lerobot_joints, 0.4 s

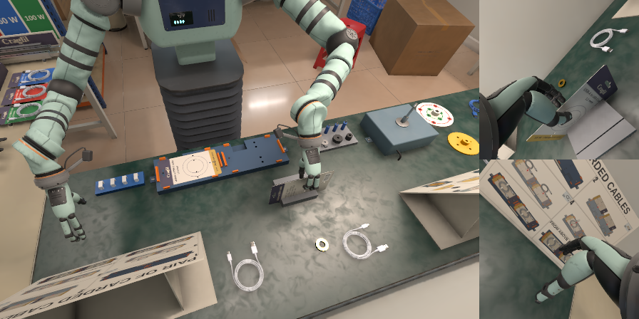R joints 19 39 2 92 60 -83 29, 523 -402 108, 0 0 -100, 100 0 0, 81, tips 13 -10 103, 18 89 104, 3 90 105. L joints 53 48 -59 91 55 -72 80, 571 201 103, 1 0 -100, -100 0 -1, 20, tips 13 -23 104, 18 -55 105, 3 -55 105. Torso joints 299. Base. Camera 877 -99 723, -56 18 -81, 28 96 2
{"right_j1.pos": 19.5, "right_j2.pos": 39.1, "right_j3.pos": 2.2, "right_j4.pos": 92.0, "right_j5.pos": 60.2, "right_j6.pos": -83.5, "right_j7.pos": 29.4, "right_grip.pos": 100, "right_thumb_x.pos": 12.6, "right_thumb_y.pos": -10.4, "right_thumb_z.pos": 103.3, "right_index_x.pos": 17.8, "right_index_y.pos": 89.0, "right_index_z.pos": 104.3, "right_middle_x.pos": 3.4, "right_middle_y.pos": 89.6, "right_middle_z.pos": 105.3, "left_j1.pos": 53.4, "left_j2.pos": 48.4, "left_j3.pos": -59.2, "left_j4.pos": 90.7, "left_j5.pos": 55.3, "left_j6.pos": -71.5, "left_j7.pos": 79.7, "left_grip.pos": 24, "left_thumb_x.pos": 12.9, "left_thumb_y.pos": -22.6, "left_thumb_z.pos": 104.5, "left_index_x.pos": 17.5, "left_index_y.pos": -54.9, "left_index_z.pos": 105.3, "left_middle_x.pos": 3.4, "left_middle_y.pos": -54.7, "left_middle_z.pos": 105.4, "t1.pos": 299.3, "forward.pos": 0.0, "left.pos": 0.0, "turn_left.pos": 0.0}

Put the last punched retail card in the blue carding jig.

{"right_j1.pos": 19.5, "right_j2.pos": 39.1, "right_j3.pos": 2.2, "right_j4.pos": 92.0, "right_j5.pos": 60.2, "right_j6.pos": -83.5, "right_j7.pos": 29.4, "right_grip.pos": 100, "right_thumb_x.pos": 12.6, "right_thumb_y.pos": -10.3, "right_thumb_z.pos": 103.3, "right_index_x.pos": 17.8, "right_index_y.pos": 89.0, "right_index_z.pos": 104.3, "right_middle_x.pos": 3.4, "right_middle_y.pos": 89.6, "right_middle_z.pos": 105.3, "left_j1.pos": 52.9, "left_j2.pos": 47.9, "left_j3.pos": -59.3, "left_j4.pos": 90.0, "left_j5.pos": 54.2, "left_j6.pos": -70.6, "left_j7.pos": 79.5, "left_grip.pos": 8, "left_thumb_x.pos": 13.0, "left_thumb_y.pos": -28.9, "left_thumb_z.pos": 104.5, "left_index_x.pos": 17.5, "left_index_y.pos": -47.0, "left_index_z.pos": 105.4, "left_middle_x.pos": 3.4, "left_middle_y.pos": -46.7, "left_middle_z.pos": 105.4, "t1.pos": 299.4, "forward.pos": 0.2, "left.pos": -0.3, "turn_left.pos": 0.0}
